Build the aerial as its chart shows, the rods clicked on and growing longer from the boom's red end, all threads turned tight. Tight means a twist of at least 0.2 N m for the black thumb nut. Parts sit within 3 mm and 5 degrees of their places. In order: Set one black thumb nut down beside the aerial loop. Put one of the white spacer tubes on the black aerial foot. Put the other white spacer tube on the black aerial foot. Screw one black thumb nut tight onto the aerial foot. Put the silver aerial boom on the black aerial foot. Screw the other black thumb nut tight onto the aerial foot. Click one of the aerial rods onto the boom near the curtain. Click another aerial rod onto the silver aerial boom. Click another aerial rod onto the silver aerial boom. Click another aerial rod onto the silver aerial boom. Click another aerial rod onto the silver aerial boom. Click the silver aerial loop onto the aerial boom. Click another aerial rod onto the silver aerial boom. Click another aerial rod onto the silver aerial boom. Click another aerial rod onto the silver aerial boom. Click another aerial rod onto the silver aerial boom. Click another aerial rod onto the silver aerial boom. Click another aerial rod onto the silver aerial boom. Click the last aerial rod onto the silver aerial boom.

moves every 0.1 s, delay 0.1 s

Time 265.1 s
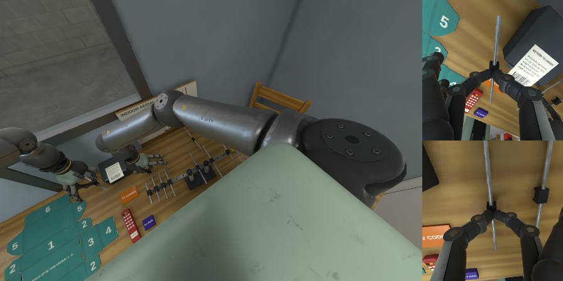C557 R416677318505600502583495556000t500492644i523597634m500508646r477597634e477566320 L368655297498600495542505591000t500508645i523423645m500492647r477423645e371548235

R504466500i500494505m500474485r500493505
R503463500i500493505r500493504
R502462500r500493504
R502463499500500500500r500493504
R502464499i500496502r500493504
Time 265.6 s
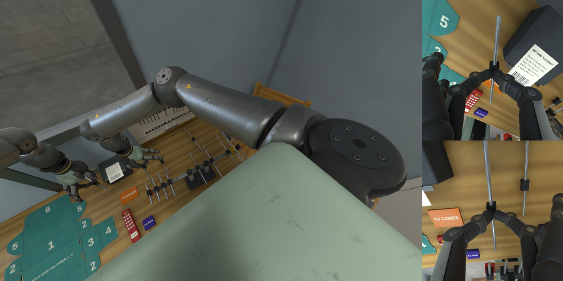C557 R417660319504600503583495556000t500492644i523589640m500508646r477588640e479556326 L368654297498600495542505591000t500508645i523423645m500492647r477423645e371548235

R501467499i500496502r500493504
R503471500500502500500i500495503r500493503
R513478501500509500500i500495503e509484510
R524484502499518500500e517482517
R532491503499527500500e523485522
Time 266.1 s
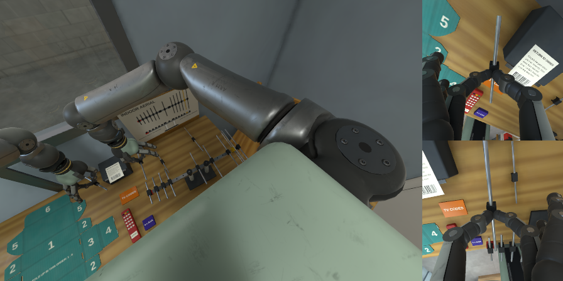C557 R421644319504600502590495544000t500492644i523582644m500508646r477577645e485542332 L368654297498600495542505591000t500508645i523423645m500492647r477423645e371548235

R536495503500533500500e526491523
R537497502500535501500e527492521
R537498502500536501500e530498522 L503498499
R537498502499536500500e529504520 L511492499500502500500
R537499503499536500500e529506518 L523487500500504500500
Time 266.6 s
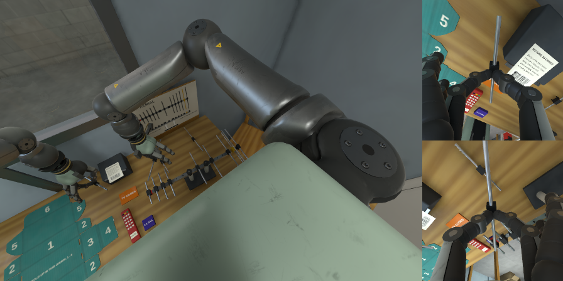C557 R438642320503600500599497488000t500492644i523581644m500508646r477577645e498539342 L369654296498600495542505591000t500508645i523423645m500492647r477423645e371547235

R537500503500536500500e529498516 L537487501500506500500
R537500502500536500500e529497514 L547490501500508500500
R537499503500536500500e532501514 L551491501501509500500
R537499503500536500500 L552493501501509500500
R536499503500536500500 L552494501500510500500
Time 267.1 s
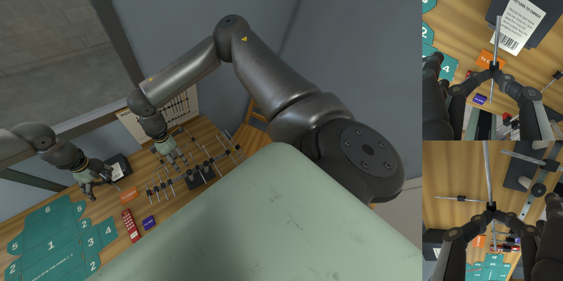C557 R457643322501600498570498429000t500492644i523581644m500508646r477577645e515539351 L390648297497600496554504584000t500508645i523423645m500492647r477423645e371544236

R536499502500535500500 L551494501500510500500
R536499502500536500500 L552494501500510499500
R536499502501535500500 L551494500500509499500
R536500502501535499500e533502505 L551494500500509499500e518496528
R535500502500535499500e531493503 L551494500500509499500e521487530
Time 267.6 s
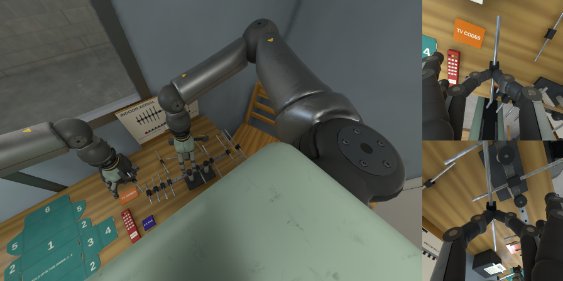C557 R478643324500600499505499400000t500492644i523581644m500508646r477577645e538543357 L420646297497600497569504572000t500508645i523423645m500492647r477423645e379544250

R535499502500536500500e531490501 L551494501501510499500e526487531
R536499502500536500500e533496499 L551495500501510500500
R536500502500536499500 L551495500500509500500
R536500502500535499500 L550495500500509499500
R536503501501535499500 L549498500500509499500
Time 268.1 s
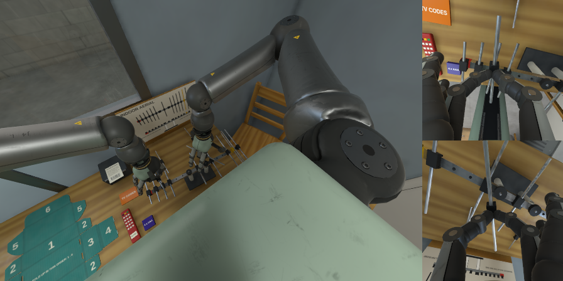C557 R495643325499600499447499415000t500492644i523581644m500508646r477577645e552541357 L444644298497600498580504560000t500508645i523423645m500492647r477423645e390540263

R534505501501534499500 L546502500500508499500
R527511501500525499500 L534508499500506499500
R519515500500516500500 L519513499
R509510499500508500500 L507510498501501500500
hold
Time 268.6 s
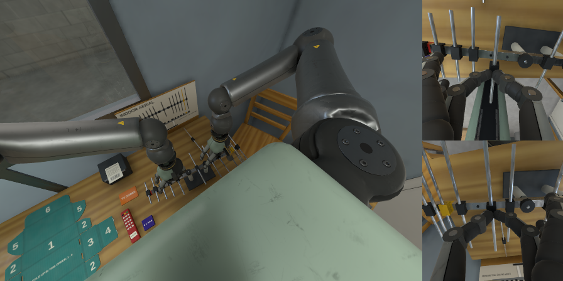C558 R509648326500600500414500449000t500492644i523581644m500508646r477577645e569547354 L462648298497600498586503551000t500508645i523423645m500492647r477423645e403544274

R499499499
hold
hold
hold
R499499499
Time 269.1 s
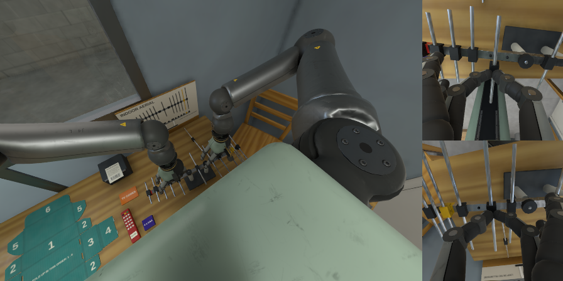C557 R510649326500600500414500449000t500492644i523581644m500508646r477577645e570547354 L462648298497600499586503551000t500508645i523423645m500492647r477423645e404545275

R498499498e496497501 L499499499
hold
hold
hold
hold
R498502500500501501500 L496503501500501500500
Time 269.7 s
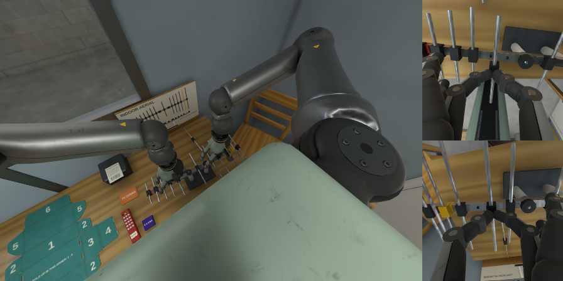C558 R510649326500600500414500449000t500492644i523581644m500508646r477577645e570546354 L462648299497600499586503551000t500508645i523423645m500492647r477423645e404545274

R496505502 L492506503500502500500
R496507502499501501500 L491509503
R497508501 L493509502
R499506500 L496507500
R500504499 L499505499
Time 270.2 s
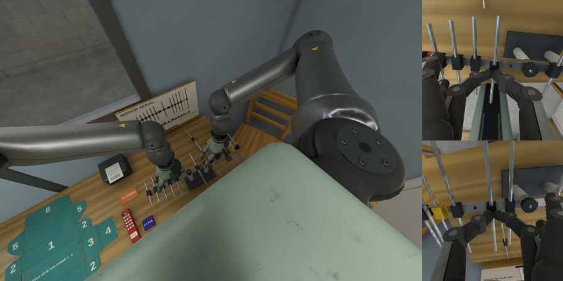C558 R508652327499600499413498450000t500492644i523581644m500508646r477577645e570548354 L459652300497600498587503549000t500508645i523423645m500492647r477423645e403547274

R500504498 L500504499
R500504498 L500504499
R500506499 L500506498
R500509499 L500510498
R500513499 L500514498
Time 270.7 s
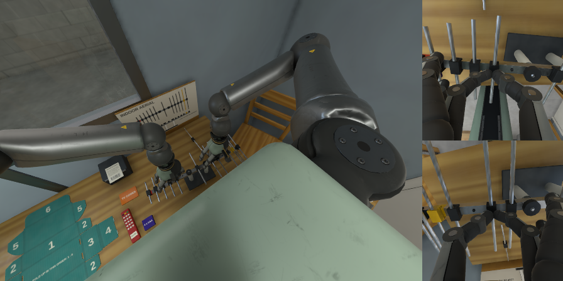C557 R508654328498600499413498450000t500492644i523581644m500508646r477577645e569550354 L459654301497600499587503549000t500508645i523423645m500492647r477423645e403548274

R501516500 L500517498
R501516500 L500517498
hold
hold
R501514500 L499516498
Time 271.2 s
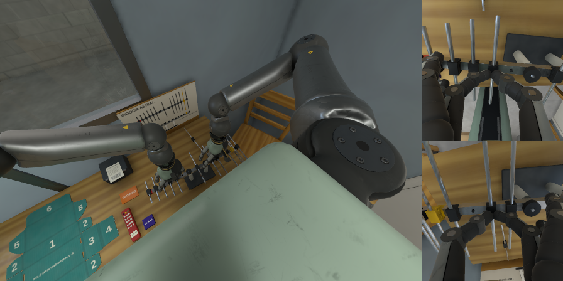C557 R507655329498600500413498450000t500491643i523581644m500508645r477577645e568551356 L459655303497600500587502549000t500507644i523423645m500491646r477422645e402549276

R501510500 L499511498
R501504500 L499506498
R501500499 L499501498
R501496499 L499497497
R501496499
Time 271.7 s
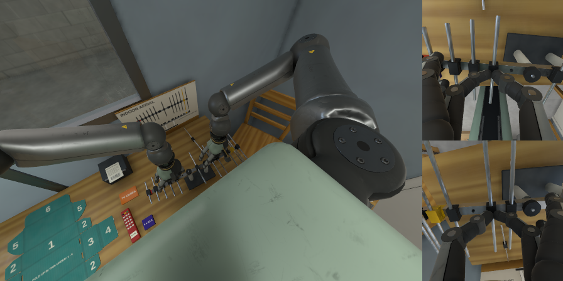C557 R508654328498600499414498450000t500492643i523581644m500509645r477577645e569550355 L459654301498600499587503549000t500508644i523423645m500491646r477423645e403548274

L500497498
R500496499
hold
Rt500516492i500501499m500474485 Lt500483491i500499500m500527484
R500497498t500509495i500506496m500482490r500507497 L500498498t500489494i500493497m500519489r500493497
R500498498t500497499i500512493m500498497r500516491 Lt500502498i500483490m500502496r500484491
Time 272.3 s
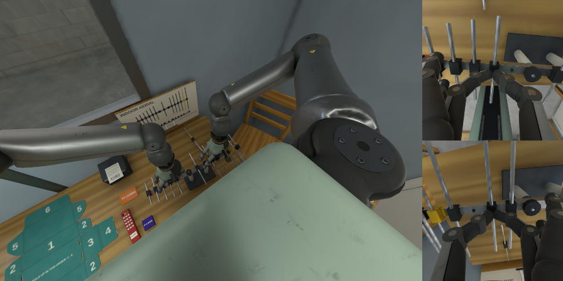C558 R508654327498600499413498450000t500492644i523582644m500509646r477578645e570550353 L459654300497600499587503549000t500508645i523422645m500493647r477422645e403548273

R500497498t500488501i500515490m500509500r500519489 Lt500512500i500482489m500490500r500484491
R500496499t500486502i500512491m500512501r500516489 L500496498t500513500i500486491m500487500r500487491
R500495499m500511502r500512491 L500495498t500511501i500490492m500488502r500488491
R499492500t500494501i500506495e499494501 L499493500t500505501
R495486505e496489501 L493487506
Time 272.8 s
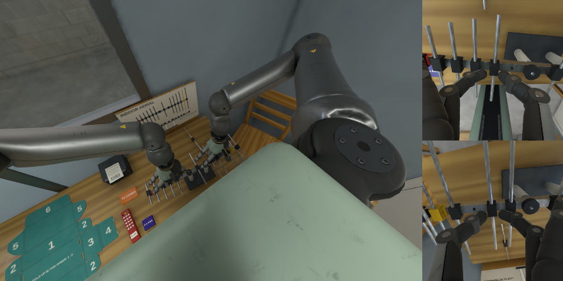C557 R508653327498600499413498450019t500481645i523595636m500518646r477599632e570549354 L459652300497600499587503549019t500519645i523402633m500482646r477403634e402547274

R488483513500499500500i500505496 L486484513500499500500i500496496
R479488525500498500500 L477491523500497500500
R472497534500497500500i500504496 L469501532499496500500
R468504540500497501500i500504496 L465507538499495501500
R468507540500497501500e474500505 L465512537500495501500
